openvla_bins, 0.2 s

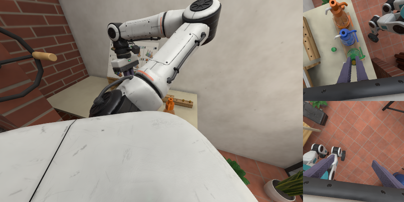R 257 429 -164, 0 78 62, 19 61 -77, 128. L -97 -59 546, 14 82 55, -50 54 -68, 14. Base. Head 79 38. Camera 533, 0 -78 -62

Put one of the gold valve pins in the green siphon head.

128 128 128 128 128 128 255 128 128 128 128 128 128 57 128 128 128 128 128
